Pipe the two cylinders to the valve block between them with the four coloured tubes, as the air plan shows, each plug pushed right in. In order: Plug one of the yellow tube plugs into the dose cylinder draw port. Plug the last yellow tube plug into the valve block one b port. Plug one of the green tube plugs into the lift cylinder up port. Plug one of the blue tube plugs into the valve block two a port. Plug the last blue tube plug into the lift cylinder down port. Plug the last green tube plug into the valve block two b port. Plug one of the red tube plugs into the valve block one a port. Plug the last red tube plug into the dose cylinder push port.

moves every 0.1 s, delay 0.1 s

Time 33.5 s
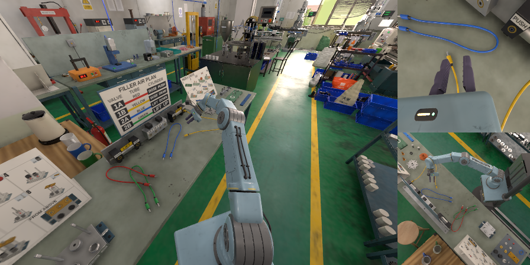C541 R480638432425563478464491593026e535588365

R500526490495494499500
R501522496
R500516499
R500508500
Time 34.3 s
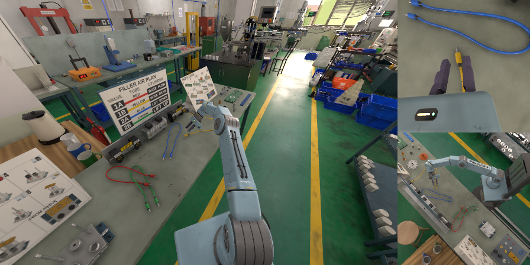C541 R480650426429560463454500589026e533597368

R498506496500498500500
R495512492500495500500
R494517492499495500500
R495518493500496500500
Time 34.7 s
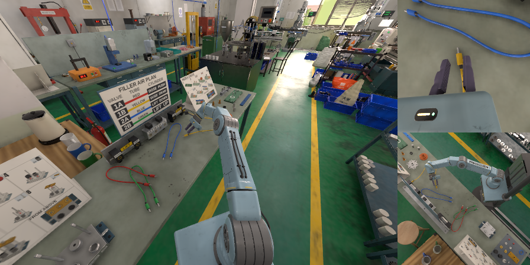C541 R479654424431560460450500587026e533598368

R497517495500497500500
R498514496
R500510498
R500505499
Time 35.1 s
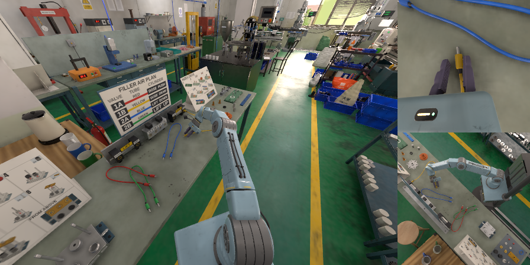C541 R477661422432560457447500585026e531602369

hold
hold
R500501500500500500474
hold
hold
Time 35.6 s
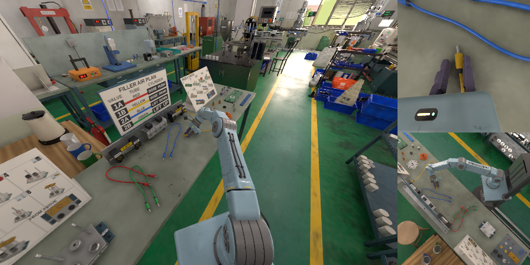C541 R477661422432560458447500585024e532603369

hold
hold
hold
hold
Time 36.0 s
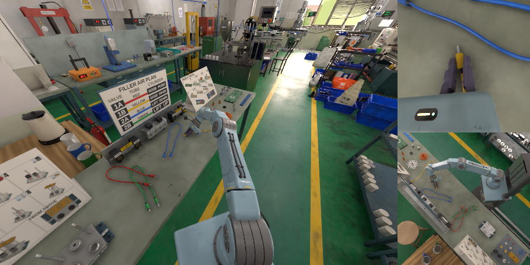C541 R478661422432560458447500585012e532603369

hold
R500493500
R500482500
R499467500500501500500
